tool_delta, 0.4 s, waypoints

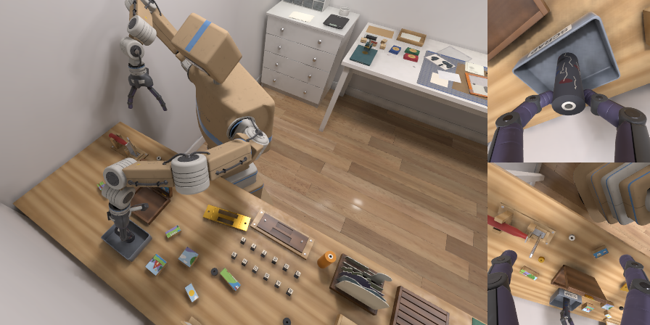R -392 701 785, -1 98 -20, 100 0 -6, 126, tips 0 -74 146, 0 74 147. L -416 849 298, -29 94 -16, 48 0 -88, 31, tips 0 24 146, 0 -24 146. Base. Camera 945, 2 81 58, 100 -3 0

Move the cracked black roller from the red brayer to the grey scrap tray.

R500500500 L501499504500500500507t500505500i500495500 B500500500
